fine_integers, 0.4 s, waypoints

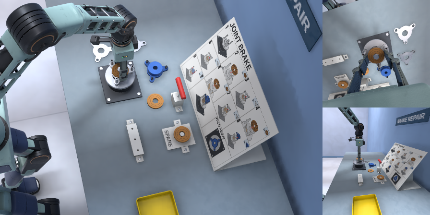R 488 174 925, 0 1 -100, -1 100 0, 56. Base. Camera 278 -641 2384, 19 39 -90, 96 -25 9
48771,17383,92499,-192,31365,79,5648,0,0,0

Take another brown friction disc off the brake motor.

47768,17425,96544,-196,31363,82,4522,2,0,0
